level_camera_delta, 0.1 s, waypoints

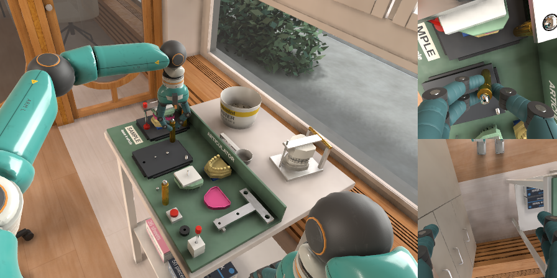R 146 473 161, 0 100 0, -41 0 91, 126, tips 0 -75 146, 12 74 147, -12 74 147. L -69 597 762, 0 100 0, 97 0 23, 7, tips 0 12 145, 12 -12 146, -12 -12 146. Camera 1553, 5 65 76, 100 -7 0

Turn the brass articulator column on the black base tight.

R500500500500500500500 L499501499500586500493t500487494i500510496m500509496
